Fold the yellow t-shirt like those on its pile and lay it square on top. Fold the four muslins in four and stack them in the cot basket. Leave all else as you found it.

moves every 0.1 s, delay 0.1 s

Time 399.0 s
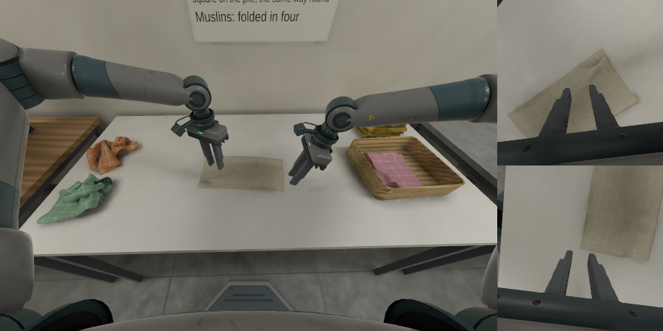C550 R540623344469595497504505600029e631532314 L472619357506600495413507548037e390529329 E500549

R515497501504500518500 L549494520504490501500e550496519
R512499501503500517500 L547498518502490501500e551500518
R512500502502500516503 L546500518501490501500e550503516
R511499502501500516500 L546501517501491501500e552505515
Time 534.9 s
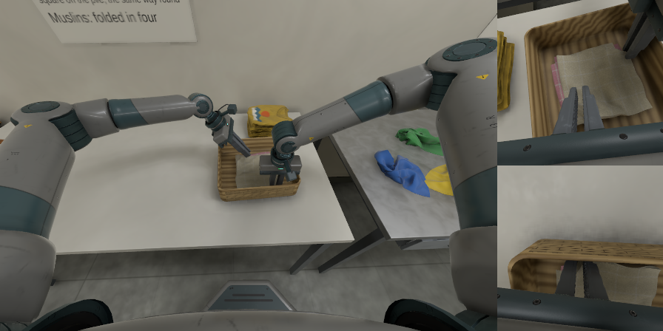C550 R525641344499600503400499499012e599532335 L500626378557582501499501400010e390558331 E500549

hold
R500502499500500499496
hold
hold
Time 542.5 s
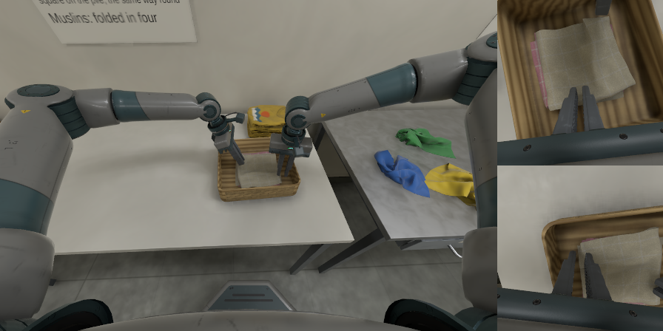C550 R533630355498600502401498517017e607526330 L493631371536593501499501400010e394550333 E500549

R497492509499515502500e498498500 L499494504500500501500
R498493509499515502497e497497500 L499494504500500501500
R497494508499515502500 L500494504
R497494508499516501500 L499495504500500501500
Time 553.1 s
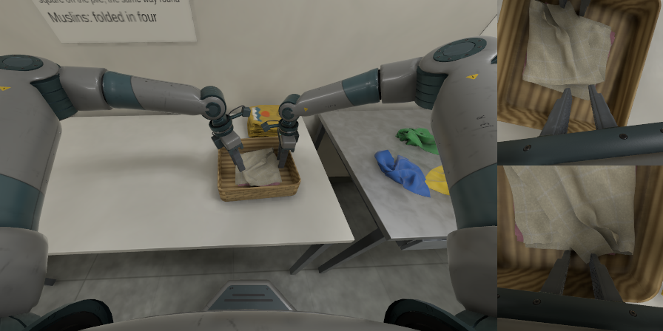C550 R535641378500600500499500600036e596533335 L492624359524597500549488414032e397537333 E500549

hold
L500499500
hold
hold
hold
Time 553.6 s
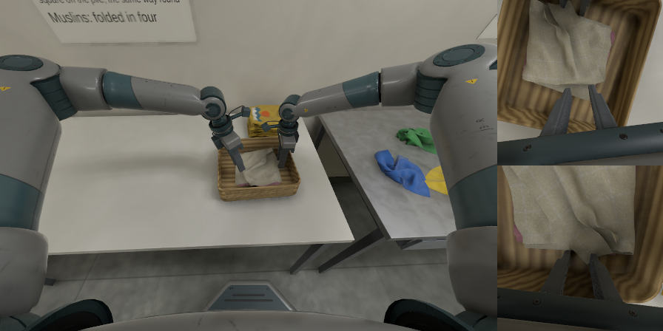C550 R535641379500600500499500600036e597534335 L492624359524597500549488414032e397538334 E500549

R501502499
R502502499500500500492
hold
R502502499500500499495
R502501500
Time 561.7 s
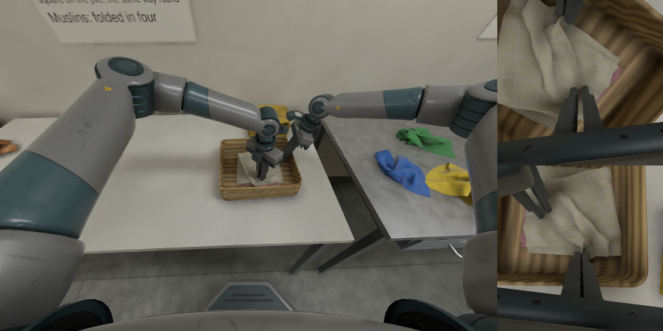C550 R535635380462593499502501600002e619544325 L513640358499600500571500430009e435541343 E500549

L502500496e503500500
L502502496e503500500
hold
hold
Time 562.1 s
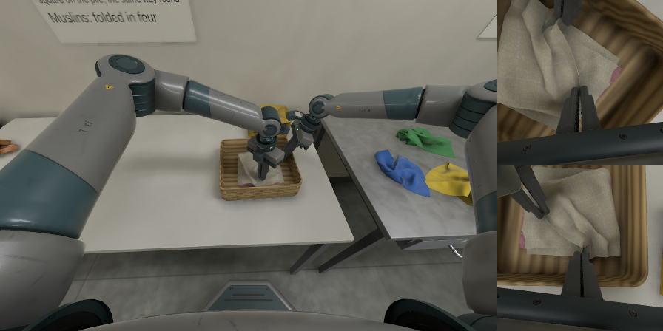C550 R535635380462593499502501600002e619544325 L514640357499600501572501430005e436540343 E500549

hold
L500502498500500499490
hold
hold
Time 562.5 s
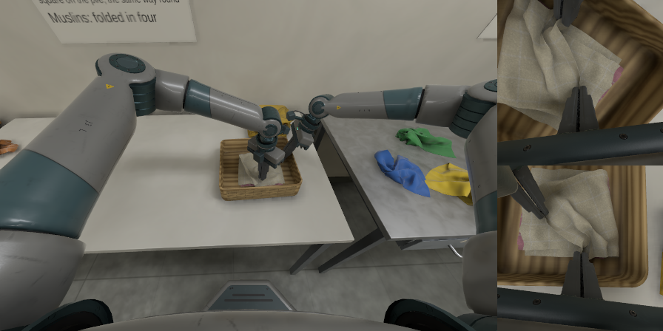C550 R535635380462593499502501600002e619544325 L514640357500600501572501430002e437540343 E500549

L499503497499500500500
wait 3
L500501497
L500498497
L499495498
L498491498
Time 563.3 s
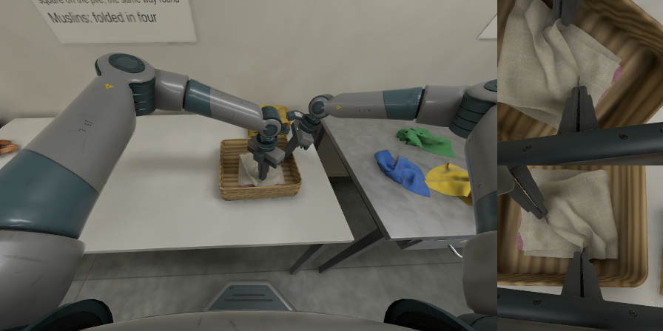C550 R535635380462593499502501600002e619544325 L514639357500600500572501430002e437540343 E500549

L497489499
L497489499
L497492499
hold
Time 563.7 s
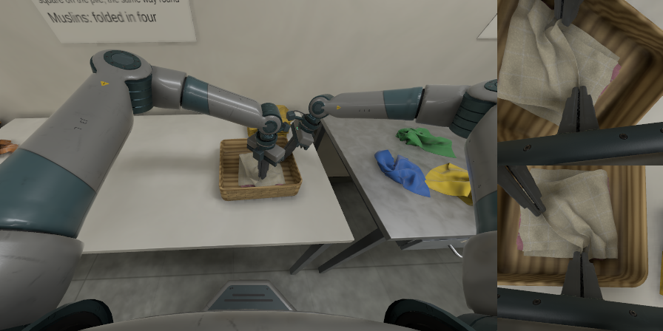C550 R535635380462593499502501600002e619544325 L514636357500600500572500430002e436538343 E500549

hold
hold
R499499498500501500500 L498499499500501500500
R499498496 L497498499500502499500
R499497493499502499500 L494497499500505498500
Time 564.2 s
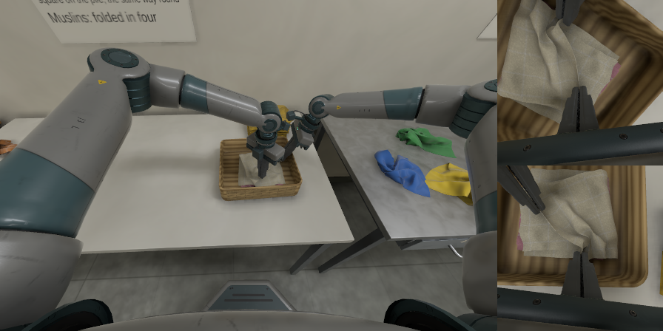C550 R535635380462593499502501600002e619544325 L513636357500600500572500430002e435538342 E500549

R499496490499503498500 L492496500501507497500
R499496486498504498500 L489495500501510496500
R498495484498505498500 L487494500501512496500
R498495483498506498500e501489498 L486494499501513496500
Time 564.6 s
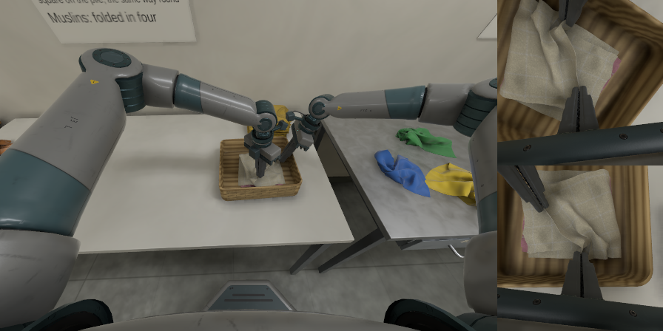C550 R535634377464593500506502600002e620542324 L511635357503600500566499425002e431537342 E500549

R498496483498506497500 L486495499500513496500
R498497483498506497500 L486496499501513495500
R498498483497506497500 L486497499501513495500
R497498483497506497500 L487499498501514494500
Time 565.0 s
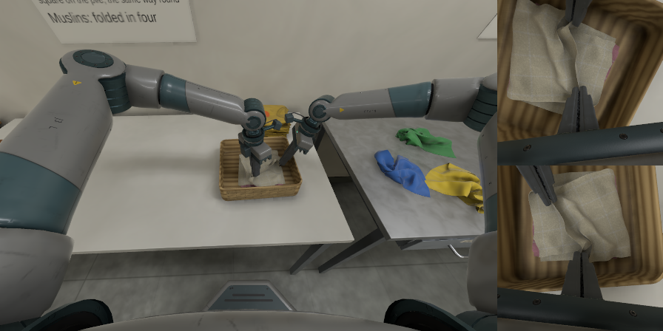C550 R534633371466594500513504599002e620538324 L507633357508600500554496416002e422538341 E500549

R497499483498507496500 L487499498502514494500
R496499483498507496500 L487500498502513494500e477506495
R496500484498507495500 L487500497503513494500e476504494
R495500484498507495500 L488501496502513494500
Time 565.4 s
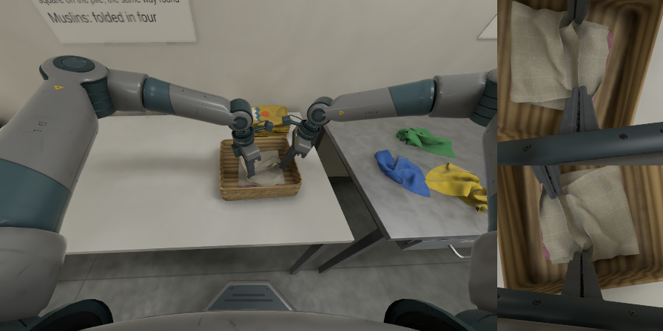C550 R534633366470595500521506598002e620535324 L502633357515599501539495408002e413540339 E500549

R495501484498507495500 L489501496502513494500
R495502485498507496500 L490502496502513494500
R496502486498507496500 L490502496503513495500
R497503487498507496500 L491503496503512495500
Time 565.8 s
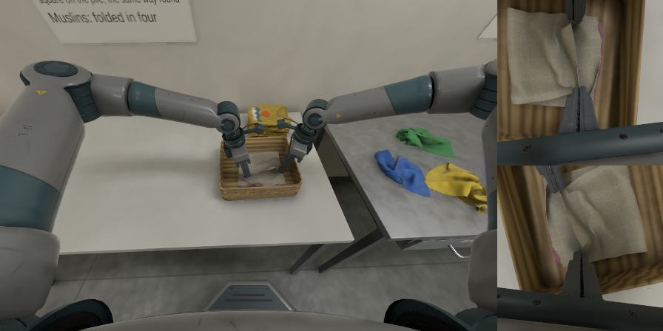C550 R532634361475597500528507596002e617532325 L499634356521598500526495403002e405542337 E500549

R497504488498506496500 L493504496503511496500
R497505490499505497500e490496505 L494505497503510496500
R498505492499504498500 L496505497502508497500
R499503494 L497503497501506498500
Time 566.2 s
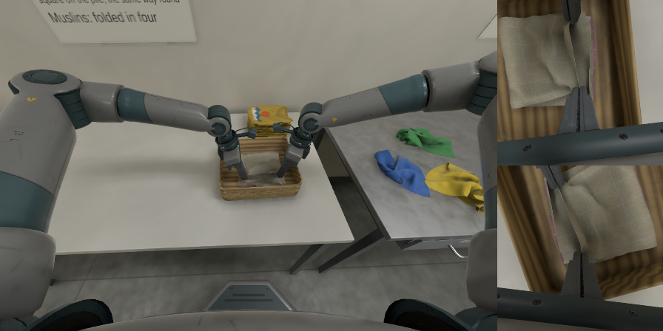C550 R531635357480598500536508593002e614530326 L496635355527596500510498401002e399545335 E500549

R500502496500502499500 L498502497501504499500
hold
L499500499
hold
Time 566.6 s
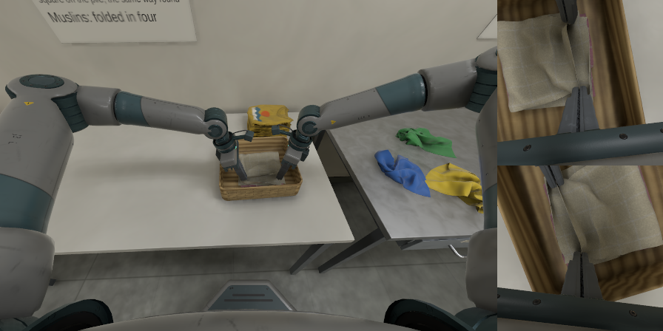C550 R531636356481598500539508592002e613529327 L496636354529596500504499400002e397546334 E500549

hold
R501501498500498500510 L498500499497500500510
R502503498500497500516 L498501499494501500516
R503503496499497499500 L498500500488501500500
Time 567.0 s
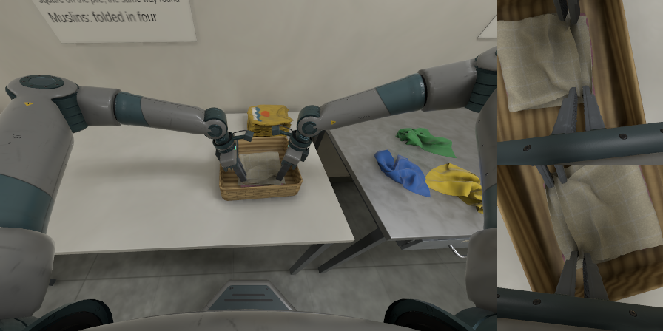C550 R531637356481598500538508592018e613529327 L495636354529596499504497400018e397546334 E500549

R502502496497498498507 L498499500484502500506
R502501494495499497500 L499497500481503501500e514512507
R502500494494499497500 L499495498481503501500
R502500493494499497500 L499495495482503502500
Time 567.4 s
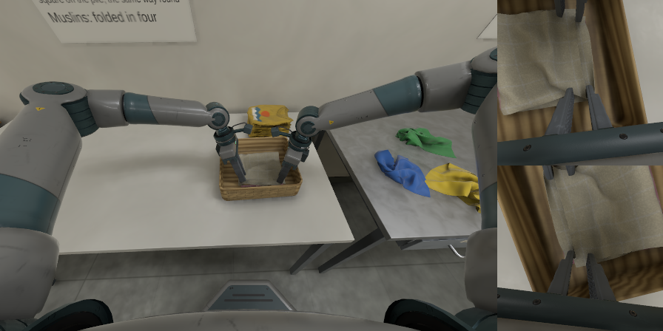C550 R532638354483598495536511593025e612530327 L495637355528594480501479402024e399550335 E500549

R503499492494499497500 L498495492484503502500
R503499491495499497500 L498496489487503502500
R503498490495499497500 L497498488490502502500
R502498491495500497500 L497499487494501502500
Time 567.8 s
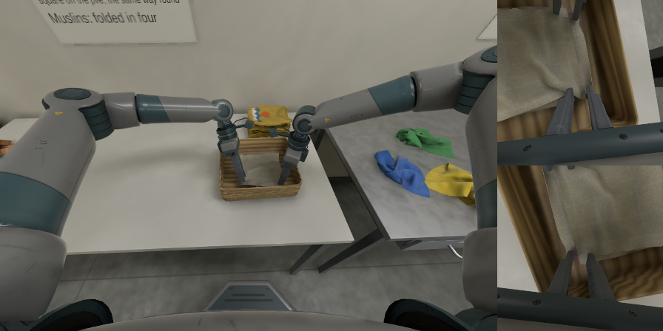C550 R533639352486598489535516592025e610531328 L494636352525589462499461408024e404554337 E500549

R501498491494500497500 L497499487
R501498491494500498500 L497499488
R501497491494499499500 L497497489e496495499
R500492494e497500501 L498492493502500500500e497492499
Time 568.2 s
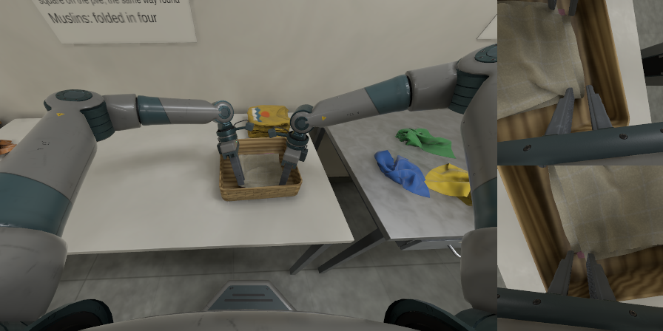C550 R534638349489598482536521591025e609531329 L493636348524588458499457410024e404555337 E500549

R500487497498498500500 L498485497503500500500e496488499
R499479500501496500500 L498479500505499500500
R498477501502494501497 L497478501507499500500
R497476504505492502500 L498478503509499500500
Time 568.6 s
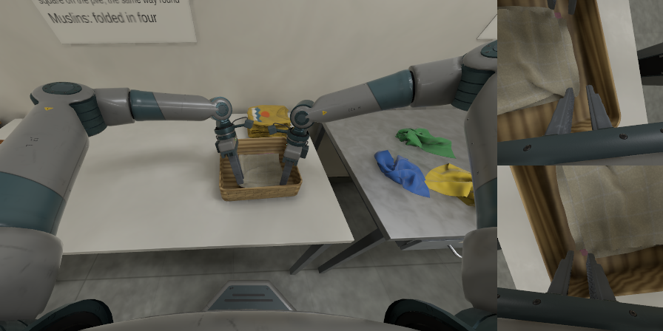C550 R534635348490597479534523591025e609529329 L493632347524589461499460408024e402551337 E500549

R497476506506491503500 L498478505511500500500
R497477510508489503500 L498479509513500500500
R496478512509489503500 L497481511513500500500
R494479515509489503500 L497483514513500500500
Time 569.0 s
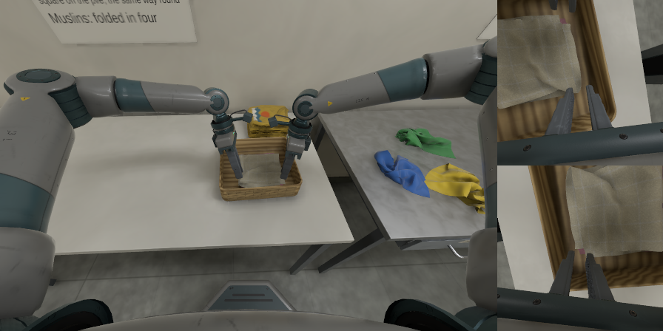C550 R533626351489598486521516596022e610525327 L492624350524594475500474403024e399544335 E500549

R493481515508489503500 L497486515512500500500e496483496
R494486514506491502500 L498489513510500500500
R496490510505494502500 L499493509507500500500
R498494505503497501500 L499496504504500500500
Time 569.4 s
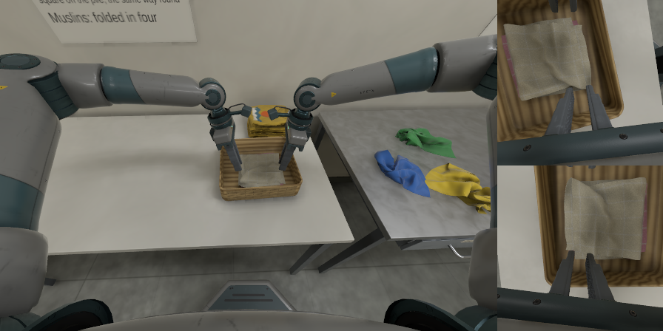C550 R531620356487599493510509599022e611522326 L491619354524596486500486401024e397537334 E500549

hold
hold
hold
R500499503500500500497 L500500499
R500500507500499499500 L501501498501500501497
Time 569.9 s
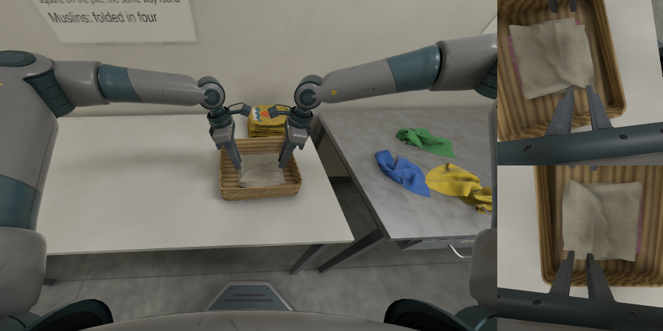C550 R530619357486599495507506600022e611522326 L491618356524597490500489401024e397536333 E500549

R500500516501498499500 L502503497502500502500
R499501523502498498500 L502504495503500503500
R500503529503497497500e482505511 L503507495504500503500
R499505532503497496500e479505512 L503508494504500504496
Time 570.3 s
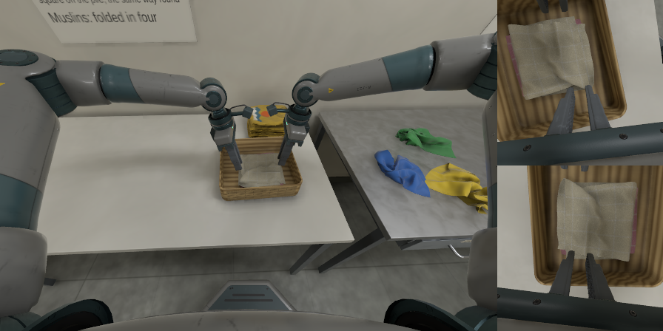C550 R530619362487599495506506600022e609523327 L491619355522597492500491400021e398535334 E500549

R499507533503497496495e477506513 L503511494504500504500
R500508533503497497493 L502511494504500504497
R500510531503497497500 L502512494504500504500
R500512529503497497500 L501513495504500504500
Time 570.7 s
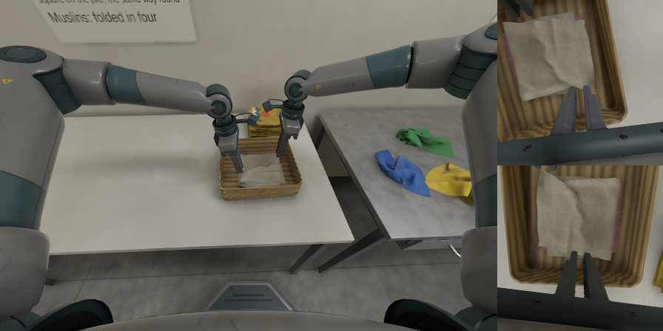C550 R530621372491600497503503600012e603524331 L492622354518598495501495400014e401534335 E500549

R499516527503497497500 L501514496503500503500
R500520526 L500515496
R500524519 L500517497
R500525513 L499519498e505510503
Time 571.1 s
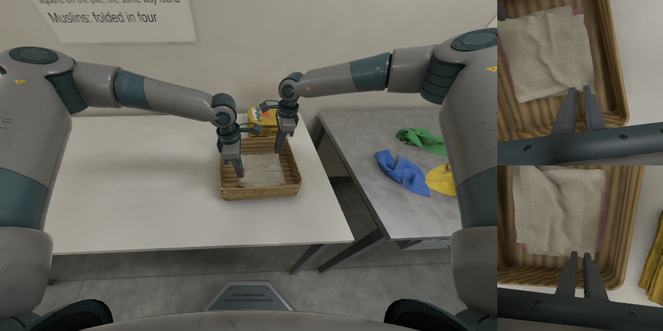C550 R530627383495600499499501600012e597529335 L493628352514599500501500400014e404535336 E500549

R500525505 L500520499e504511503
R500523501 L500519499
R500519499 L500518499
R500515499 L499516499
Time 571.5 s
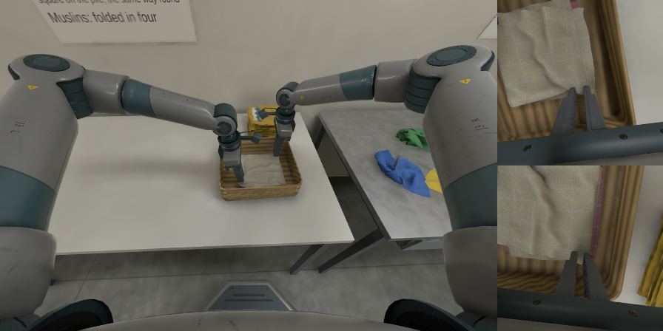C550 R530636387495600500499500600012e594535336 L493635352514599500501500400014e405539337 E500549

R499511499 L500511499
R500508499 L500507499
hold
L500501499
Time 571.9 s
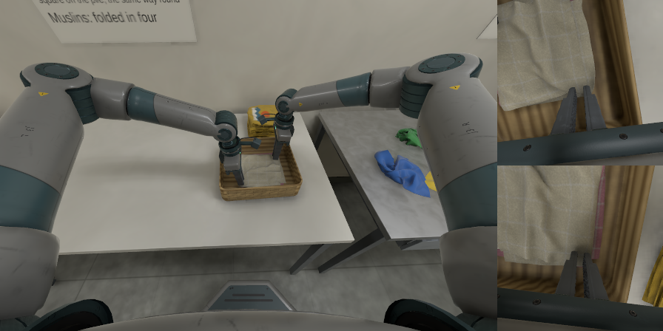C550 R530640387495600500499500600012e594538337 L493640352514599500501500400014e405542337 E500549

hold
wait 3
L501499499
hold
hold
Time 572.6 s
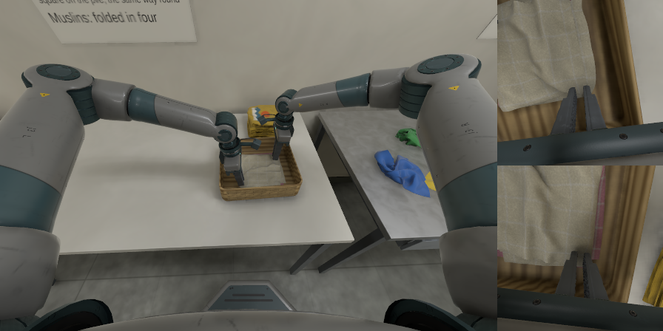C550 R530641387495600500499500600012e594539337 L493640352514599500501500400014e405543337 E500549

hold
R500494499 L500493499
R500486499 L500486499
R500475499e500487498 L500476499
R500466499e501480496 L499468499
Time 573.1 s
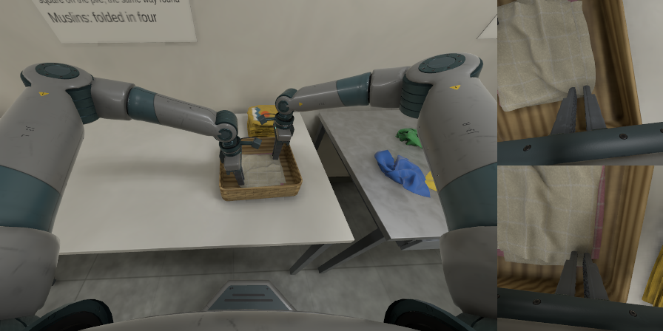C550 R530639387495600500499500600012e594538337 L493638352514599500501500400014e405542337 E500549

R500462496500500501500 L498464499500500499500
R499461491500500502500 L496463501500500498500
R499463484499500503500 L493465502500500497500
R498465478 L489466505500500497500e482484490
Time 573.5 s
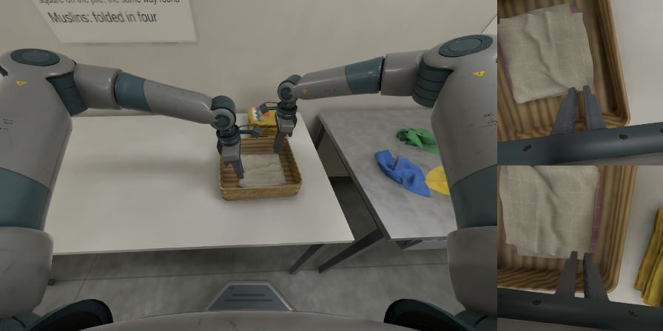C550 R530627386494600500499500600012e596530335 L493627352515599500501500400014e403535335 E500549

R498468472500500503500 L486467506500500497500
R497471468 L485470507500500497500
R498477471500500502500 L487477505500500497500
R498484478 L490484504
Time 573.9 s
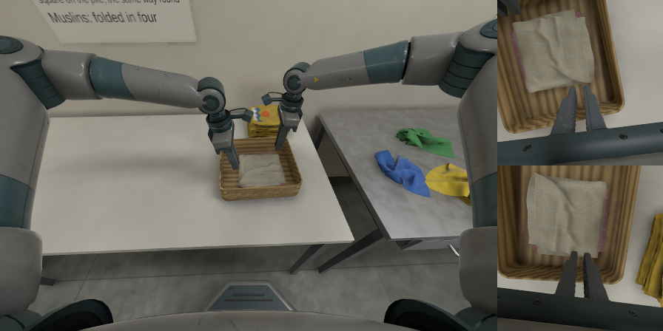C550 R529618379491600500499499600012e602523330 L489617354518598500501500400014e396530331 E500549

R499492488 L494492502
hold
R500499498
hold
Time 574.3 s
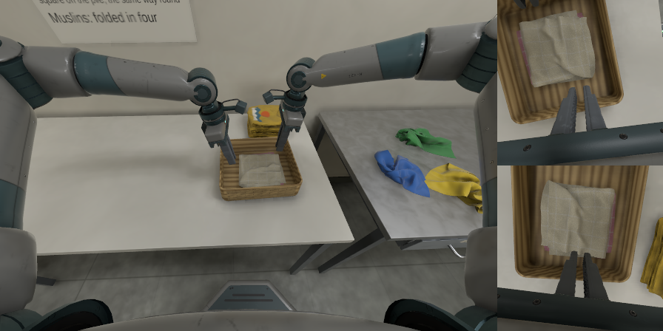C550 R529613373490599501499499600012e605520329 L486612356521598500501500400014e393529330 E500549

hold
hold
B500504500
B500510500
B500519500
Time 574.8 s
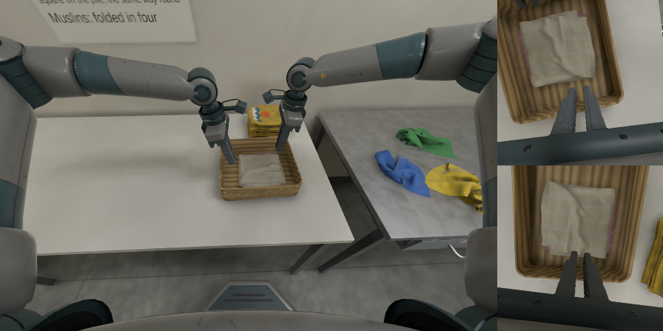C550 R529613372490599500499500600012e604520329 L486612356520598500501500400014e392529330 E500549

B500527500
B500534500
B499541501
B499547501
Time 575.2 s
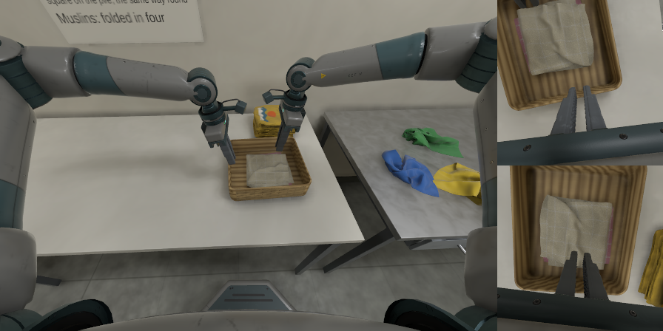C550 R528613372490599500499500600012e602520329 L485612356520598500501500400014e390529330 E500549

B500553500
B500558500
B499563501
B499567501
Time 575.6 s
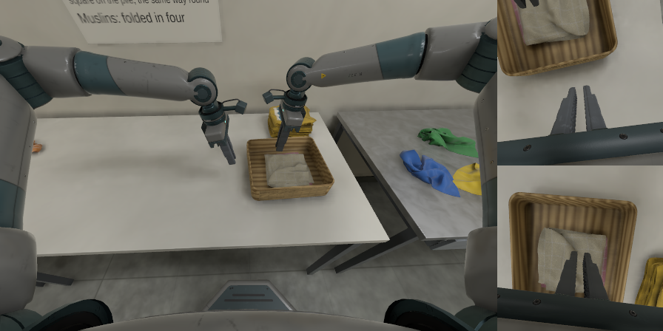C550 R529613372490599500499500600012e604520329 L485612356520598500501500400014e392529330 E500549

B500571501
B500573501
B499574501
B499575501
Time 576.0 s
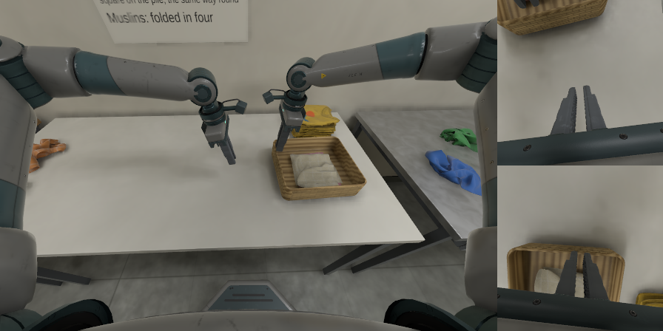C550 R529613372490599500499500600012e605520329 L486612356520598500501500400014e392529330 E500549

B499575501
B500574501
B500572501
B500569500
